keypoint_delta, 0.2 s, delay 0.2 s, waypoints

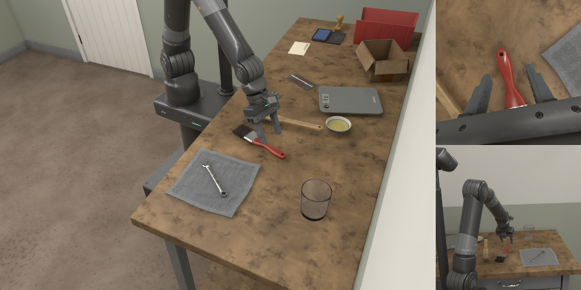R 110 754 870, 27 91 -32, -76 0 -65, 56. Camera 830, -5 67 74, 100 8 0

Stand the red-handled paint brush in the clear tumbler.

R510509500500500506503502503
